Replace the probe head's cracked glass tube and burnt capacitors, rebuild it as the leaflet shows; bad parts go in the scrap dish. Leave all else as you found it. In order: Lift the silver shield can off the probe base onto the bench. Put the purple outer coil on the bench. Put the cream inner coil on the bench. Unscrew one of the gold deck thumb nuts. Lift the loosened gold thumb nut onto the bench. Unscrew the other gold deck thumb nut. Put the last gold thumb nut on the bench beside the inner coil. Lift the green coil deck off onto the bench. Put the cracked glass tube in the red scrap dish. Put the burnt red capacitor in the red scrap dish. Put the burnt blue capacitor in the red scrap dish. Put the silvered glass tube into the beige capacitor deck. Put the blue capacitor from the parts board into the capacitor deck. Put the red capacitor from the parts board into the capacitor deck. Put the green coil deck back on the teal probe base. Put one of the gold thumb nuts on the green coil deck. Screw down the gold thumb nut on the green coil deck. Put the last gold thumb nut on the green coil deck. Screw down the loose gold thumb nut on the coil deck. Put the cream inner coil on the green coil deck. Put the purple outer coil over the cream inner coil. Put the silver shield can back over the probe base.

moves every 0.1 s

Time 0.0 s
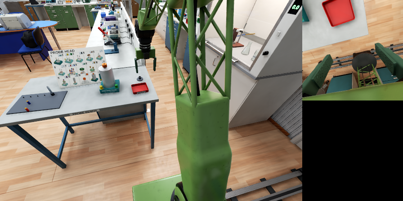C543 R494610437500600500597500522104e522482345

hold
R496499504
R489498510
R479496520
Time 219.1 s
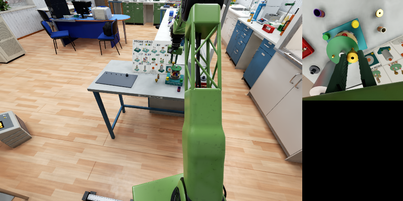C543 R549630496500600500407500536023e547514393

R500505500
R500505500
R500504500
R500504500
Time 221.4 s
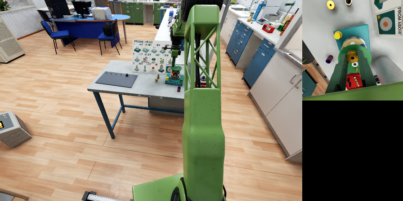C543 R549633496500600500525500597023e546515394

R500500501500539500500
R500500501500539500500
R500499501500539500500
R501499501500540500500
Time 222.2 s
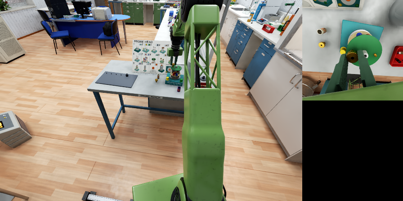C543 R549633496500600500599500510023e546515394

R501499501500539500500
R501499501500539500500
R501499501500539500500
R501499501500539500500
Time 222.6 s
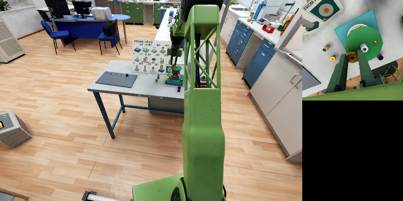C543 R549633496500600500588500452023e546515394

R501499501500539500500
R501499501500540500500
R501499501501540500500
R501499501501539500500
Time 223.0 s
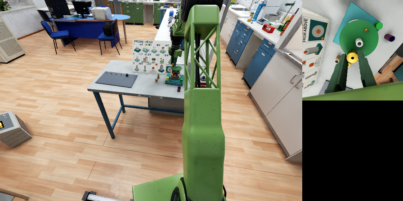C543 R548633496500600500545500411023e546515394

R501499501500539500500
R501499501500539500500
R501499501500539500500
R502499501500539500500
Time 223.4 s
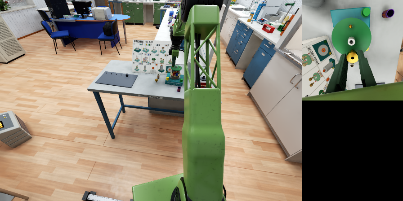C543 R548633496500600500494500400023e546515394

R502499501500539499500
R501499501500539499500
R501499501500539500500
R501499500500539500500
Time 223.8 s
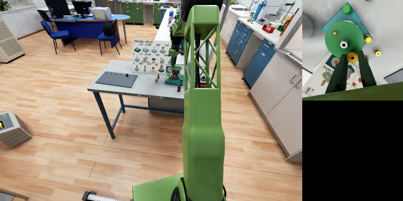C543 R548633496500600500438500421023e546515394

R501499500500539499500
R501499500500529500500
R501499500500513500500
hold
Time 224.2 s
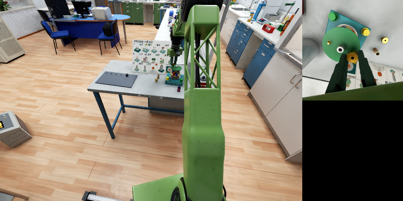C543 R548633496500600500409500460023e546515394

hold
R501499500500500500510
hold
hold
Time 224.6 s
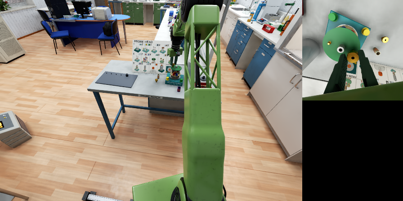C543 R549633496500600500408500460031e547515394

hold
R500500500500496499500
R500500500500481499500
R500500500500467500500
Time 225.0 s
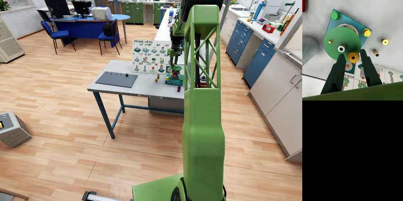C543 R549632496501600500414500449033e546515394

R500500500500462500500
R500500500500461500500
R500500500500461500500
R500500500500461500500
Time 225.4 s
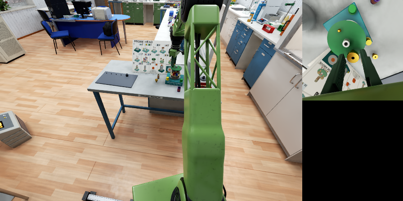C543 R549633496500600500458500409033e546515394

R500500500500461500500
R500500500500461500500
R500500500500461500500
R500500500500460500500
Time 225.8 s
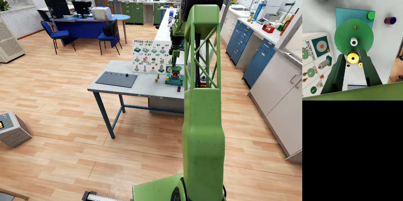C543 R549633496500600501517500401033e546515394

R500500500500460500500
R500500500499461500500
R500500500499461500500
R500500500500461500500
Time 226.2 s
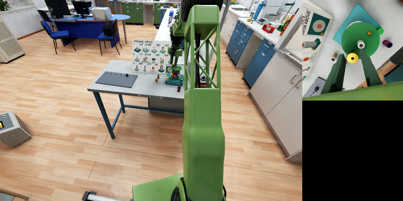C543 R549633496500600500565500424033e546515394

R500500500500461500500
R500500500500461500500
R500501501500461500500
R500499500500461500500
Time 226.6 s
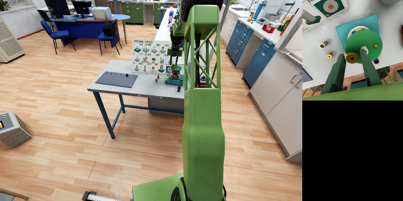C543 R549633496500600500598500481033e546515394

R500499500500461500500
R500500500500461500500
R500500500500461500500
R500500500500461500500
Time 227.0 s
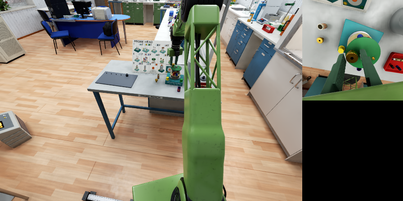C543 R549633496500600500592500540033e546515394

R500500500500461500500
R500500500500461500500
R500500500500461500500
R500500500500461500500
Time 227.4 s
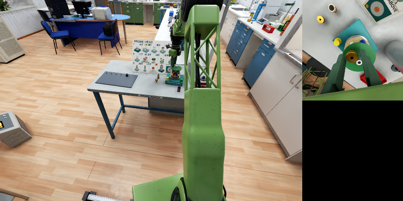C543 R549632496500600500553500585033e547515394

R500500500500461500500
R500500500500461500500
R500500500500461500500
R500500500500461500500
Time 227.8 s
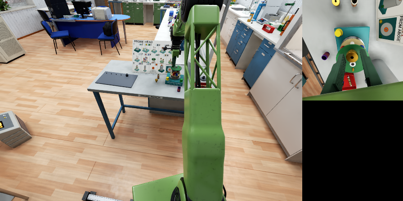C543 R549632496500600500503500600033e547515394

R500500500500461500500
R500500500500461500500
R500500500500461500500
R500500500500461500500
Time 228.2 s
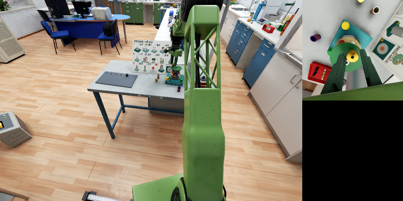C543 R549633496500600500439500580033e547515394

R500500500500461500500
R500500500500461500500
R500500500500472500500
R500501500
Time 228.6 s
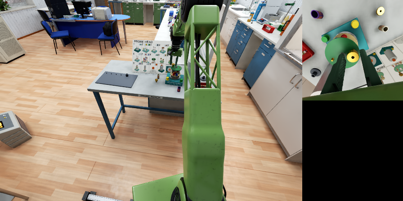C543 R549633496500600500407500538033e546515394

R500501500500498500500
hold
hold
R500500500500501500484
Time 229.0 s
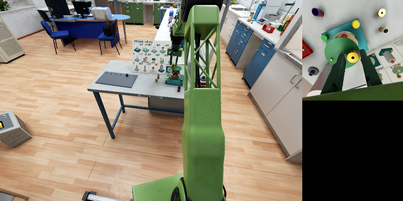C543 R549633496500600500407500536033e546515394

hold
R500500500500500500500
R500500500
hold
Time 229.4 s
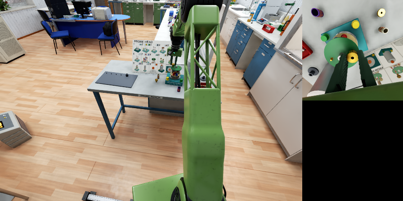C543 R549633496500600500407500536023e546515394

hold
R500500500500505500500
R500500500500520500500
R501500500500533500500
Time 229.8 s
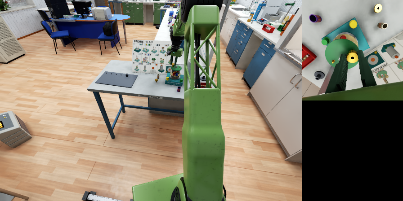C543 R549633496500600500416500555023e546515394

R501500500500538500500
R500500500500539500500
R500500500500540500500
R500500500500540500500
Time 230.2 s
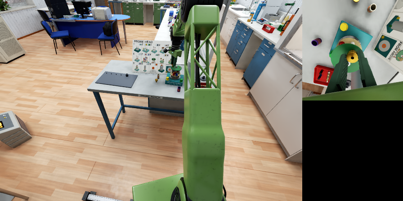C543 R549633496500600500455500589023e547515394

R500500500500539500500
R500499500500539500500
R500499501500539500500
R500499501500539500500
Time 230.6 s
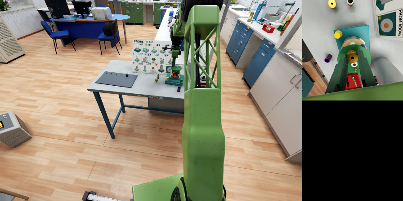C543 R549633496500600500521500598023e547515394

R500499501500539500500
R500499501500539500500
R500499501500539500500
R500499501500539500500
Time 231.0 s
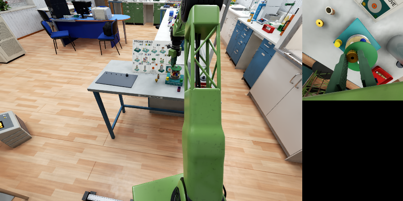C543 R549633496500600500573500569023e547515394

R500499501500539500500
R500499502500540500500
R500499502500540500500
R500499502500539500500
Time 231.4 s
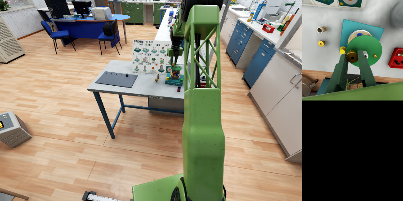C543 R549633496500600500599500515023e547515394

R501499502500539500500
R501499502500539500500
R501499502501539500500
R501499502501539500500
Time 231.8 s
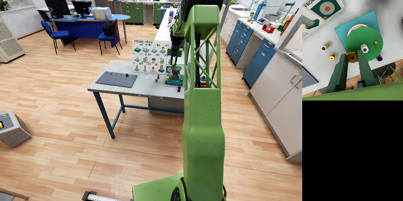C543 R548633496500600500590500456023e547515394

R501499502500539500500
R501499502500539500500
R501499502501539499500
R502499501501539499500
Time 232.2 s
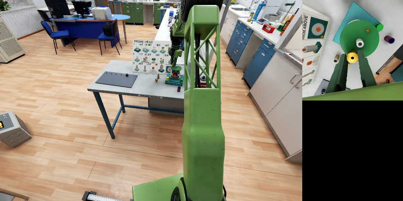C543 R548633496500600500549500413023e546515394

R502499501500540500500
R502499501500540500500
R502499501500539500500
R502499501500539499500
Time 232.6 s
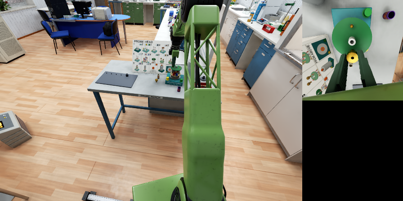C543 R548633496500600500491500400023e547515394

R502499501500539499500
R502499501500539499500
R502499500500539499500
R502499500500539500500
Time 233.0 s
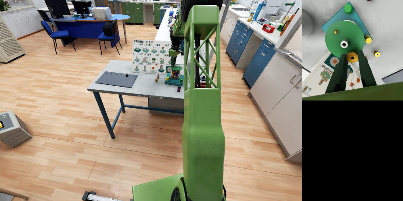C543 R548633496500600500436500423023e546515394

R502499500500539500500
R502499500500538499500
R502499500500526499500
R501499500500510500500
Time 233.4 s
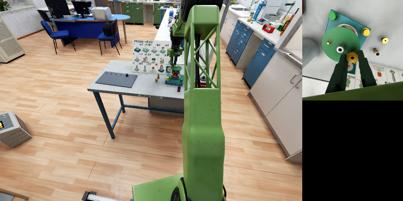C543 R548633496500600500409500459023e546515394

hold
hold
R500500500500500500500
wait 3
R500500500500500500510
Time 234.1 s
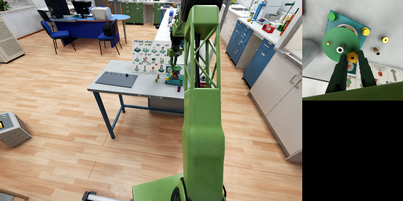C543 R548633496500600500408500460023e546515394

hold
hold
hold
R500500500500496500500
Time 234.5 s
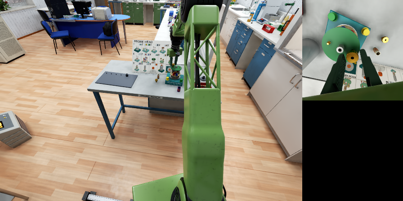C543 R548633496500600500409500459033e546515394

R501499500500481500500
R501499500500467500500
R501499500500462500500
R500500500500461500500
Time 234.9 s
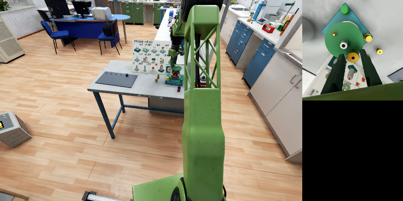C543 R549633496500600500433500426033e547515394

R500500500500460500500
R500500500500461500500
R500500500500461500500
R500500500500461500500
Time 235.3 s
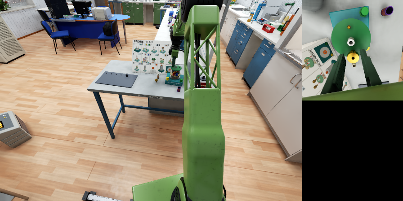C543 R549633496500600500494500400033e546515394

R500500500500461500500
R500500500500461500500
R500500500500461500500
R500500500500461500500
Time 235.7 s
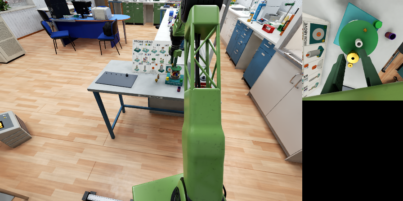C543 R549633496500600500552500415033e546515394

R500500500500461500500
R500500500500461500500
R500500500500461500500
R500500500500461500500
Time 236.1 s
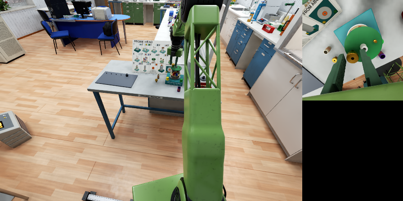C543 R549633496500600500588500452033e546515394

R500500500500461500500
R500500500500461500500
R500500500500461500500
R500500500500460500500
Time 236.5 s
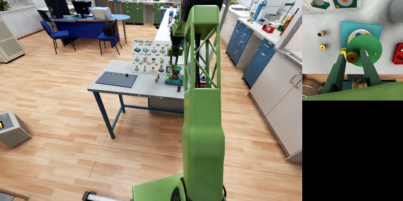C543 R549633496500600500598500518033e546515394

R500500500500460500500
R500500500500461500500
R500500500500461500500
R500500500500461500500
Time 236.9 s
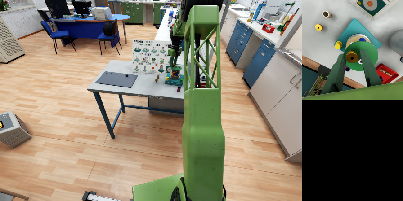C543 R549633496500600500570500571033e547515394

R500500500500461500500
R500500500500461500500
R500500500500461500500
R500500500500461500500
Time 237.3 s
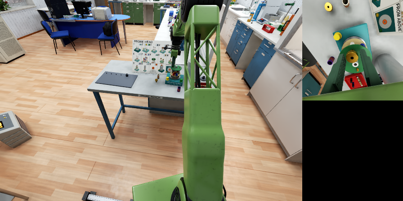C543 R549633496500600500517500598033e547515394

R500500500500461500500
R500500500500461500500
R500500500500461500500
R500500500500461500500
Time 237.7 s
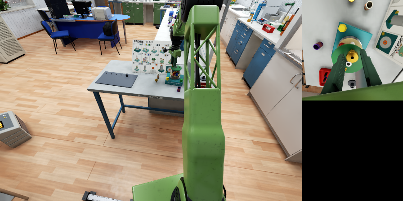C543 R549633496500600500459500591033e547515394

R500500500500461500500
R500500500500461500500
R500500500500461500500
R500500500500461500500
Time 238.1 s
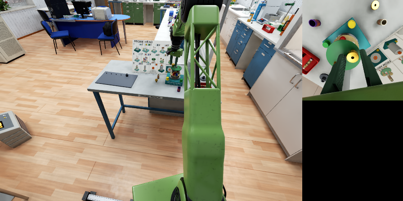C543 R549633496500600500414500551033e546515394

R500500500500473500500
R500500500500489500500
hold
hold
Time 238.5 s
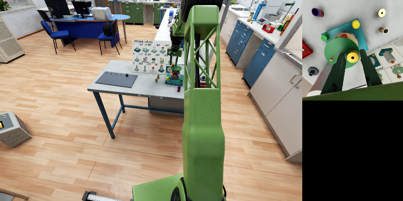C543 R549633496500600500407500536033e546515394

R500500500500500500484
hold
hold
hold
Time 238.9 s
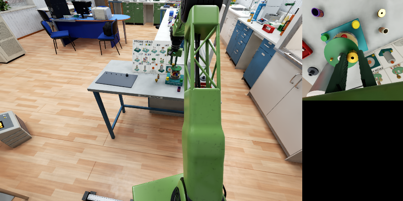C543 R549633496500600500407500536023e546515394

hold
hold
R500500500500506500500
R500500500500521500500
R500500500500533500500
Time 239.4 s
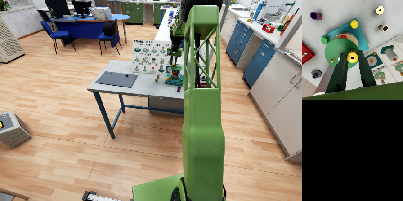C543 R549633496500600500413500549023e546515395

R500500500500538500500
R500500500500539500500
R500500500500539500500
R500500500500539500500
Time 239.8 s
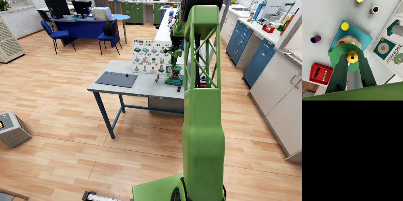C543 R549633496500600500448500586023e546515394

R500500500500539500500
R500500501500540500500
R500500501500540500500
R500500501500539500500
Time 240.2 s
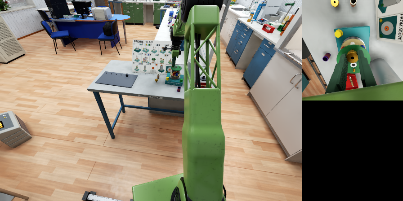C543 R549633496500600500507500600023e547515395

R500500501500539500500
R500500501500539500500
R500500501500539500500
R500500501500539500500
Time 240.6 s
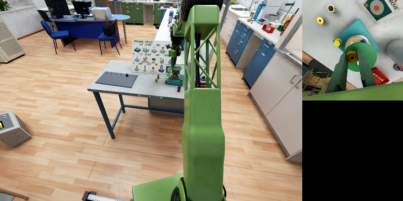C543 R549633496500600500568500574023e547515394

R500500501500539500500
R500500501500539500500
R500500501500539500500
R500500501500539500500
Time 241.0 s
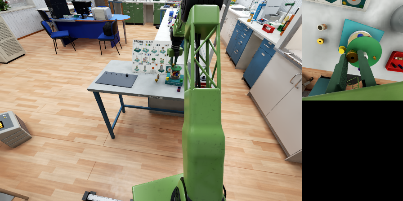C543 R549633496500600500597500523023e547515394

R500500501500539500500
R501500501500540500500
R501500501500540500500
R501500501500539500500
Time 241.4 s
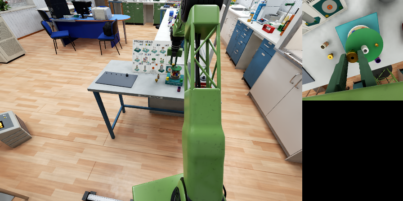C543 R549633496500600500593500463023e546515394

R501500501500539500500
R501500501500539500500
R501500501500539500500
R501500501500539500500
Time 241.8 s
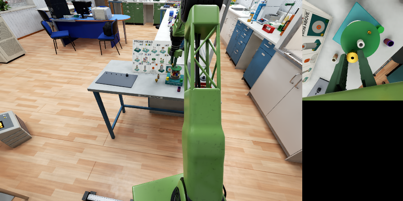C543 R548633496500600500555500417023e546515394

R501500501500539500500
R501500501500539500500
R501499501500539500500
R501499501500539500500
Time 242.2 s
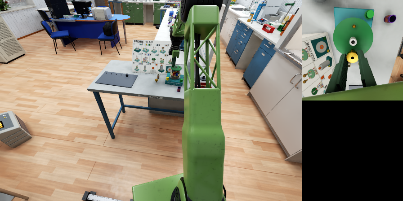C543 R548633496500600500499500400023e546515394

R501499501500540500500
R502499501500540500500
R502499500500539500500
R501499500500539500500
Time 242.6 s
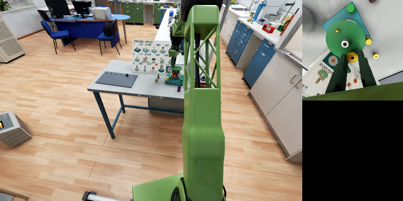C543 R548633496500600500442500419023e546515394

R501499500500539500500
R501499500500538500500
R501499500500526500500
R501499500500510500500
